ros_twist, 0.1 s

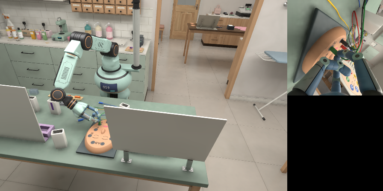R 577 84 67, 2 81 -59, 2 59 81, 20, tips 0 28 102, 8 10 144, -8 10 144. Base. Camera 1332 417 755, -84 -8 -54, -12 99 4

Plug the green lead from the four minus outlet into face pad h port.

twist: {linear: {x: -0.002, y: 0.003, z: 0.056}, angular: {x: 0.00, y: 0.00, z: 0.00}}
gripper: {position: 0.002}
thumb: {thumb_x: 0.000, thumb_y: 0.000, thumb_z: 0.000}
index: {index_x: 0.000, index_y: 0.000, index_z: 0.000}
middle: {middle_x: 0.000, middle_y: 0.000, middle_z: 0.000}
cmd_vel: {linear: {x: 0.000, y: 0.000}, angular: {z: 0.00}}
